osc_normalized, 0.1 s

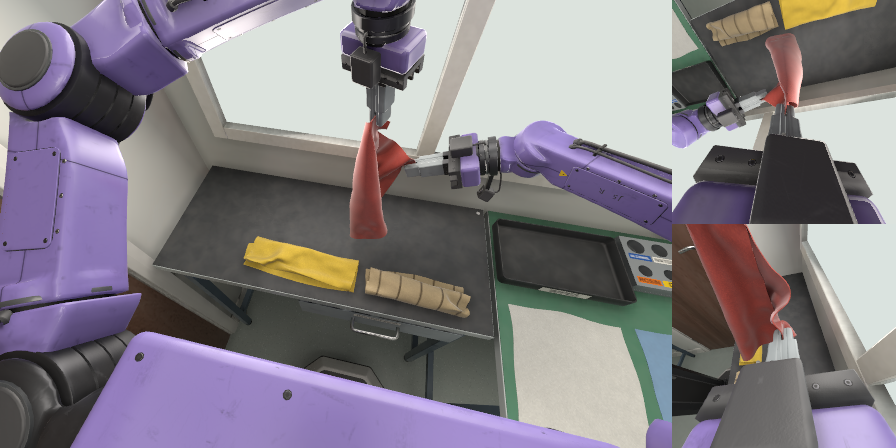R 539 -54 1055, 1 91 -42, 100 0 2, 2. L 500 25 1200, 11 -10 -99, 44 90 -4, 2. Base. Head 12 58. Camera 117 14 1478, 52 11 -85, 21 -98 0

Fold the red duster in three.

[-0.011, -0.060, 0.055, -0.036, -0.011, -0.006, 1.00, -0.002, 0.002, -0.026, 0.003, 0.012, 0.003, 1.00, 0.000, 0.000, 0.000, 0.000, 0.000]
